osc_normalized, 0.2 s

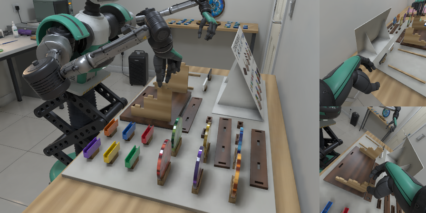R 478 -244 182, -4 0 -100, 6 100 0, 26, tips 15 27 124, 24 67 126, 6 68 125, -10 40 60, -22 40 54. L 500 429 189, -22 -31 -92, -82 57 0, 40, tips 15 -19 125, 23 -74 125, 6 -74 125, -10 -40 66, -22 -39 59. Base. Camera 717 -1011 501, -27 84 -46, 95 31 1

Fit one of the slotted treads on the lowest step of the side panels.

[0.040, 0.052, 0.108, -0.062, -0.014, -0.168, 0.42, 0.000, 0.000, 0.000, 0.000, 0.000, 0.000, 0.000, -0.007, -0.005, 0.000, 0.000, 0.000, -0.007, 0.005, -0.001, 0.000, 0.000, 0.000, 0.000, 0.000, 0.000, 0.16, 0.000, 0.000, 0.000, 0.000, 0.000, 0.000, 0.000, 0.000, 0.000, 0.000, 0.000, 0.000, 0.000, 0.000, 0.000, 0.000, 0.000, 0.000]
